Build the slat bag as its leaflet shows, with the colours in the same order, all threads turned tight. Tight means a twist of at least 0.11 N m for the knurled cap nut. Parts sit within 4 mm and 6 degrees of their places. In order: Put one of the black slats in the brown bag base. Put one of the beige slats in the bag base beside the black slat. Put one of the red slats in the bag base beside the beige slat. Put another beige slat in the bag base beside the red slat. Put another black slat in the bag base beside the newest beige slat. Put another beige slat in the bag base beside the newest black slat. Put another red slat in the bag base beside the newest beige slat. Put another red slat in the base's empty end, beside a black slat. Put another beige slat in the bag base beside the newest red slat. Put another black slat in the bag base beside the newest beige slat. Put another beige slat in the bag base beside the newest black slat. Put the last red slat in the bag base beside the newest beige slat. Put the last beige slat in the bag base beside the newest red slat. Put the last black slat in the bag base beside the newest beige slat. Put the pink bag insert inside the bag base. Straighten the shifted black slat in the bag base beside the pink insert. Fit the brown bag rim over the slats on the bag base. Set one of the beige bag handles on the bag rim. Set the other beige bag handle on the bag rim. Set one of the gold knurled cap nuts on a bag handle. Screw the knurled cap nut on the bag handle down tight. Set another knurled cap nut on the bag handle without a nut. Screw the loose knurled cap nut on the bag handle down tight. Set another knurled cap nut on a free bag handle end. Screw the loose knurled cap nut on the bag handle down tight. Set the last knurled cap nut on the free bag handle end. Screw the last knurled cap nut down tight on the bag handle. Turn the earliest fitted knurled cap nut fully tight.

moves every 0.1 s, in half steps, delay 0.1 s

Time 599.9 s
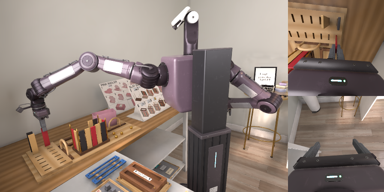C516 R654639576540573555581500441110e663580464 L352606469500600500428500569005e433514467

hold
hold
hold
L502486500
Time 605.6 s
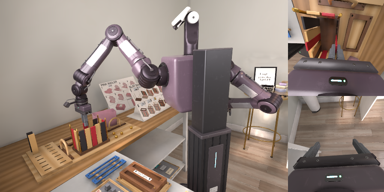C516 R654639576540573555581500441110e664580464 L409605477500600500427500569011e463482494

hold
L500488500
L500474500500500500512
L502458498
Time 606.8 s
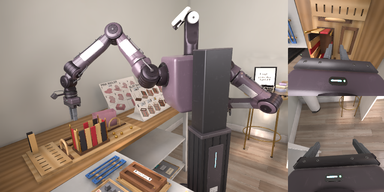C516 R654639576540573555581500441110e664580464 L394592470497600496428500569024e461481490

L388500448490500510500
L388500448490500510500
L390502450490500510500
L398506454492500510500
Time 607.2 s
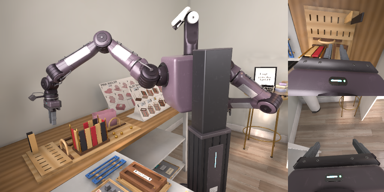C516 R654639576540573555581500441110e663580464 L369592459491599490428501569024e447491482

L410510459492500508500
L433512468494500506500
L459514481
L480512491500500504500
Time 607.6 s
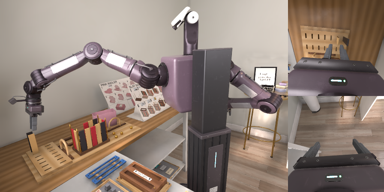C516 R654639576540573555581500441110e663580464 L349595450486598484428501569024e437505472

L494510496
hold
hold
hold
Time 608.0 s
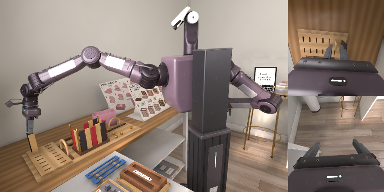C516 R654639576540573555581500441110e663580464 L346597449485598484428500569024e435508470

hold
hold
L504498500
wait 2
L504498500
L504508502
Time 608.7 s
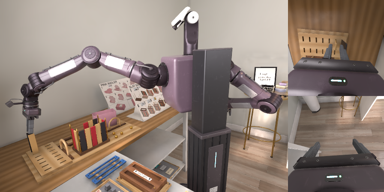C516 R654639576540573555581500441110e663580464 L346597450484597484428500569024e435508470

L504518502
L504528500
L504530498
L502526498
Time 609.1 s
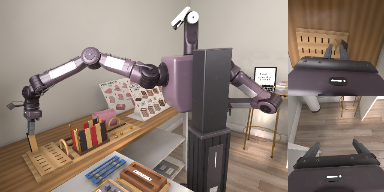C516 R654639576540573555581500441110e663580464 L347601450485597484428500569024e435510471

L502516500
L504506500
hold
hold
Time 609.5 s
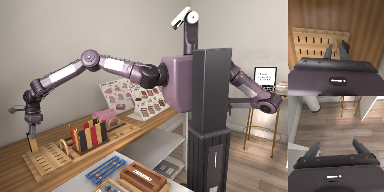C516 R654639576540573555581500441110e663580464 L347606450485598484428500569024e434512471

L502498498500500500476
hold
hold
hold
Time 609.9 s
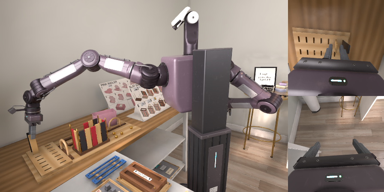C516 R654639576540573555581500441110e663580464 L347606450485598484428500569016e434512471

hold
hold
hold
hold
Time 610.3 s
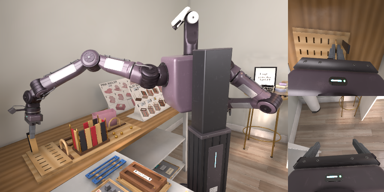C516 R654639576540573555581500441110e663580464 L347606450485597484428500569005e434512471

hold
hold
hold
hold
